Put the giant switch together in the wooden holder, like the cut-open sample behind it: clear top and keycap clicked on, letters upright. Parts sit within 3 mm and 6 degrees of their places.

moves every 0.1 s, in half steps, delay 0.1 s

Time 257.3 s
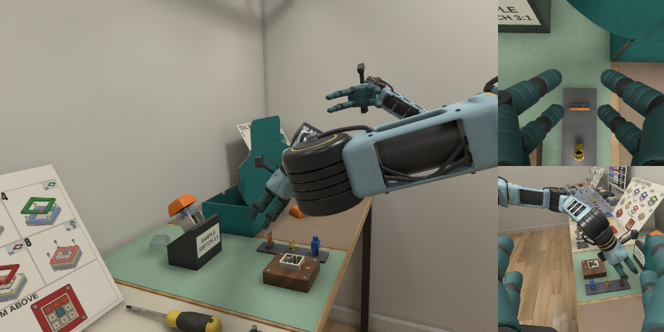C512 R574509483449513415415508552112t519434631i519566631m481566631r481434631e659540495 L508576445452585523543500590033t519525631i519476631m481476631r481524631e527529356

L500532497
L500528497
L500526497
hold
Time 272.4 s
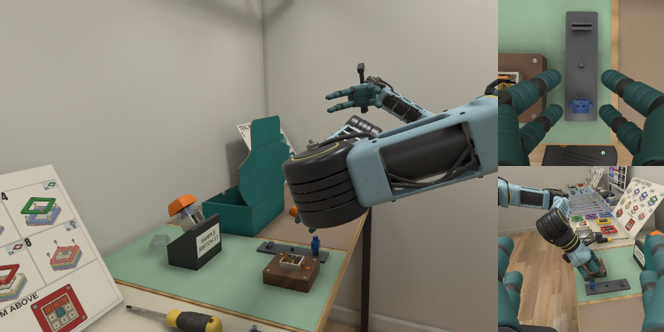C512 R574509483449513415415508552112t519434631i519566631m481566631r481434631e659540495 L534573432456587521543500590034t519525631i519475631m481475631r481526631e527531351

L502534499502502499500
L500544497
L500542497
L502540496
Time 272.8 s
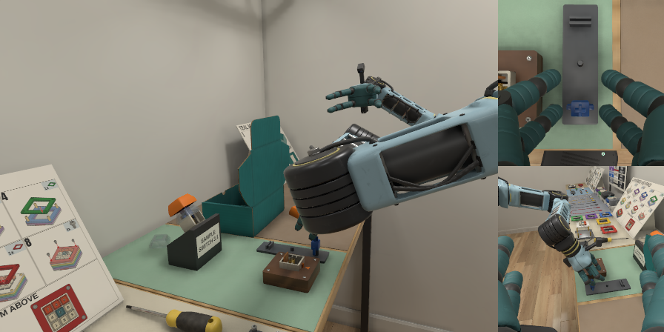C512 R574509483449513415415508552112t519434631i519566631m481566631r481434631e659540495 L534579432457588521544500590034t519525631i519475631m481475631r481526631e527532351

L502536499
L502526499
hold
hold
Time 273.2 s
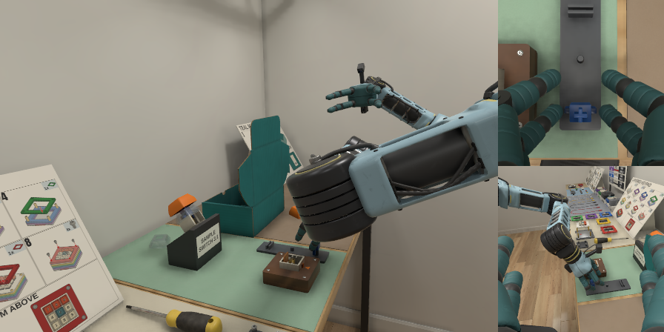C512 R574509483449513415415508552112t519434631i519566631m481566631r481434631e659540495 L534585432457587521544500590034t519525631i519475631m481475631r481526631e528535350

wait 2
Lm500503501r500497501
hold
Lm500503500r500497500
Lm500505500r500495500
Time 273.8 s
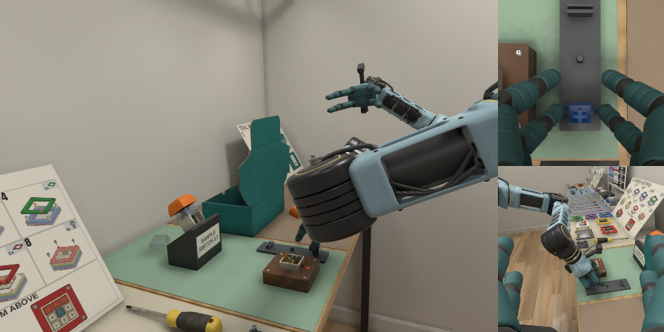C512 R574509483449513415415508552112t519434631i519566631m481566631r481434631e659540495 L534585432457587522544500590034t519525631i519475631m481477632r481523632e528535350

hold
Lm500505500r500495500
Lm500505499r500495499
L500500497m500505499r500494499
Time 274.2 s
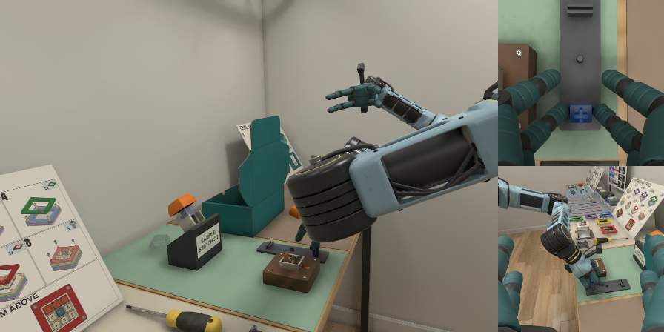C512 R574509483449513415415508552112t519434631i519566631m481566631r481434631e659540495 L534585432457587522544500590034t519525631i519475631m481481632r481519632e528535350

Lr500494498
Lr500494498
hold
L500500497
Lr500495499
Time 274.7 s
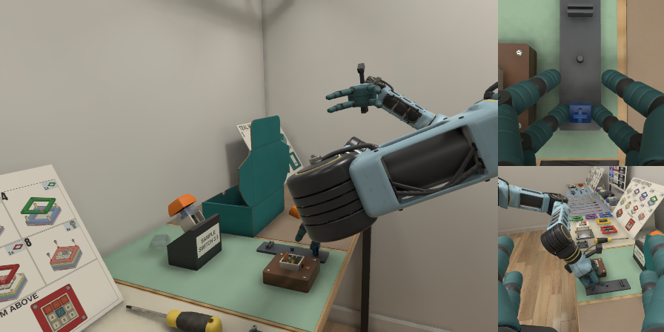C512 R574509483449513415415508552112t519434631i519566631m481566631r481434631e659540495 L534585432457588521544500590034t519525631i519475631m481482632r481516631e528535350

hold
L500488497
L500468497
L491446487
L479434471
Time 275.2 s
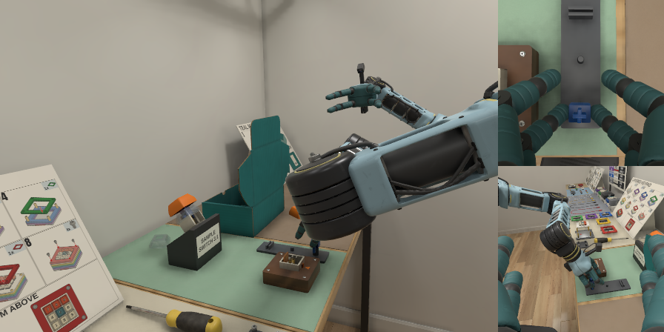C512 R574509483449513415415508552112t519434631i519566631m481566631r481434631e659540495 L534582432457587522544499590034t519525631i519475631m481482632r481516631e528534350

L461434447499498498500
L446444428
L435462416
L433480415
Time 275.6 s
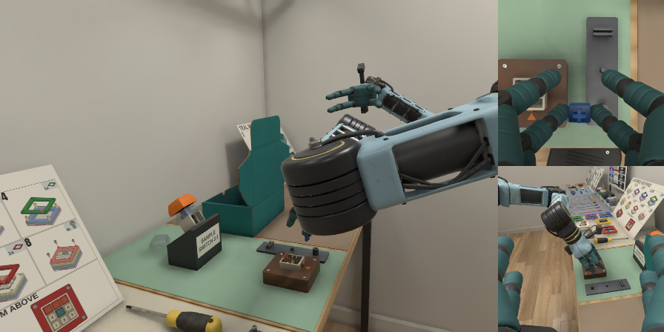C512 R574509483449512415415508552112t519434631i519566631m481566631r481434631e659540495 L527572423457588521543499590034t519525631i519475631m481482632r481516631e525529342

L446500428
L462518451498498501500
L480524472
hold
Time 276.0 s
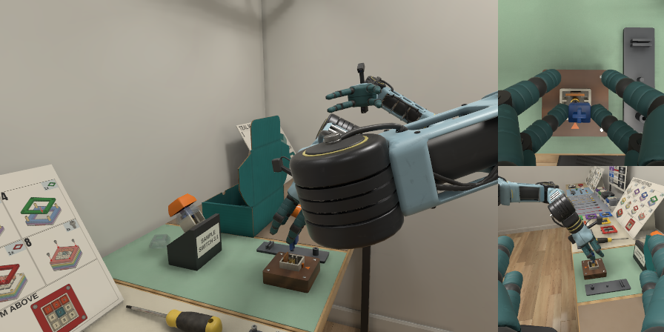C512 R574509483449513415415508552112t519434631i519566631m481566631r481434631e659540495 L518572412457588521543500590034t519525631i519475631m481482632r481516631e526525327

hold
L500502497
hold
hold
L502512499
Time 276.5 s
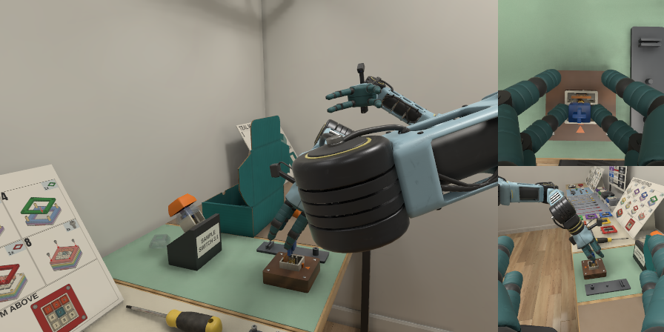C512 R574509483449513415415508552112t519434631i519566631m481566631r481434631e659540495 L518574412457588520542500591034t519525631i519475631m481482632r481516631e526526325

L503524500
L503528500
L503526500
L503520498
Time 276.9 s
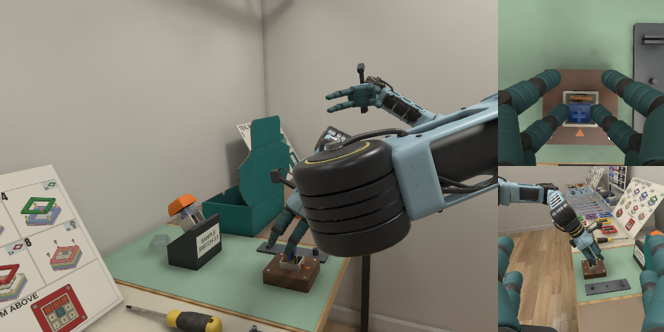C512 R574509483449513415415508552112t519434631i519566631m481566631r481434631e659540495 L518577412457588520542500591034t519525631i519475631m481482632r481516631e527527326

L502518499
hold
L502506499
hold
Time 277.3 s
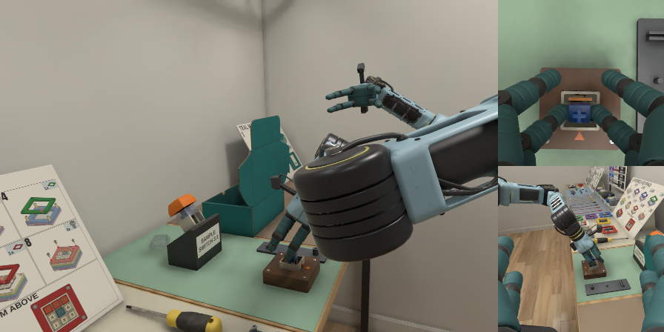C512 R574509483449513415415508552112t519434631i519566631m481566631r481434631e659540495 L518580412457588520542500591034t519525631i519475631m481482632r481516631e527528326

hold
Lm500496500r500503499
Lm500497499
hold
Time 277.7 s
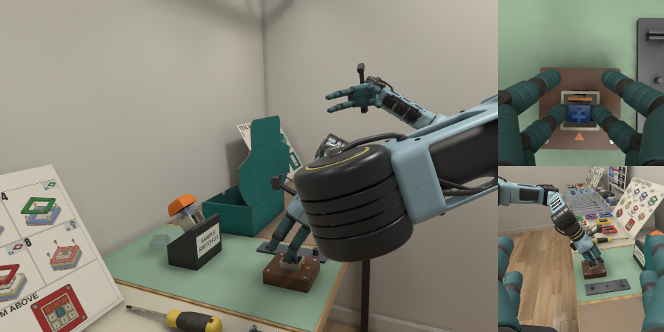C512 R574509483449513415415508552112t519434631i519566631m481566631r481434631e659540495 L518580412457588520542500591034t519525631i519475631m481480632r481517631e527528326

Lm500497500r500504500
Lm500495501r500505501
Lm500497501r500506501
Lm500498500
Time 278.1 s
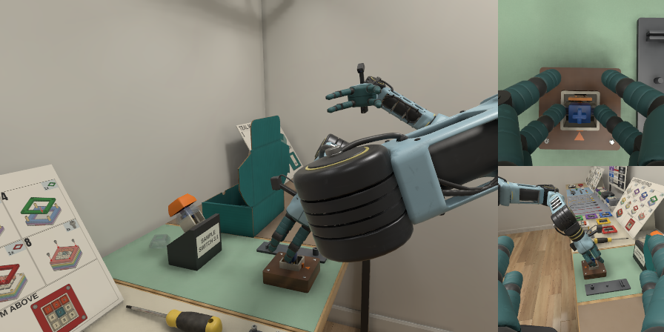C512 R574509483449513415415508552112t519434631i519566631m481566631r481434631e659540495 L518580412457588520542500591034t519525631i519475631m481477632r481521631e527528326

hold
Lm500499499
Lr500501500
hold
Lm500499500
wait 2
R507498510
R511498522
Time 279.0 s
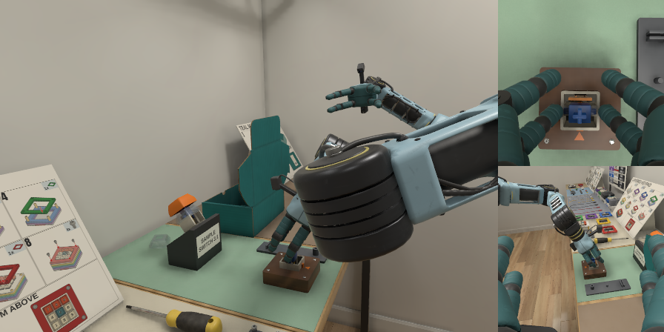C512 R574509483449513415415508552112t519434631i519566631m481566631r481434631e659540495 L518580412457588520542500591034t519525631i519475631m481475631r481525631e527528326

R514498529
R514498527
R510498517
hold
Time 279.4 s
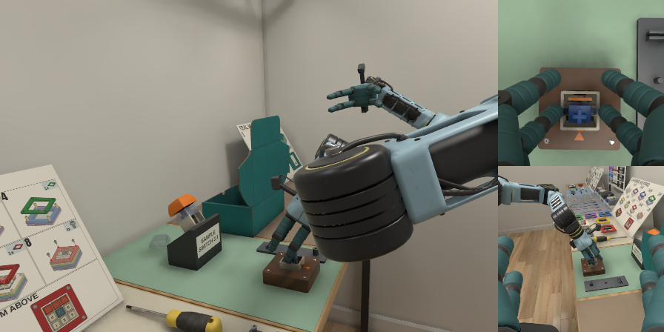C512 R576509488449512415415508552112t519434631i519566631m481566631r481434631e659539495 L518580412457588520542500591034t519525631i519475631m481475631r481525631e527528326

hold
R502500499
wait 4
R502498496
hold
hold
hold
L502476499t500512500i500488500m500488500r500512500
